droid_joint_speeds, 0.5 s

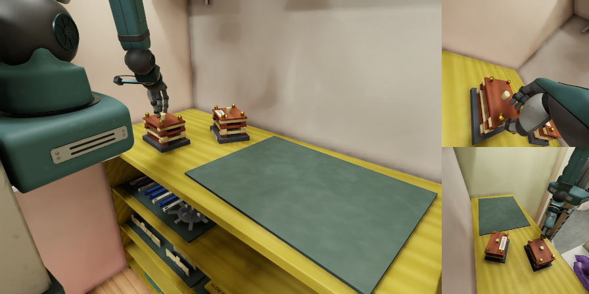R joints -28 34 133 -32 0, 475 242 153, 12 7 -99, 87 47 14, 30, tips 15 24 124, 24 70 126, 6 69 125. Torso joints 756. Base. Camera -106 -461 424, 72 55 -42, 60 -80 -1

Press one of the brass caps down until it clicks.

[0.00, 0.00, 0.00, 0.00, 0.00, 0.59, 0.106, 0.093, -0.046, 0.006, 0.124, -0.034, 0.000, 0.110, -0.003, 0.000, 0.000, 0.000, 0.000]
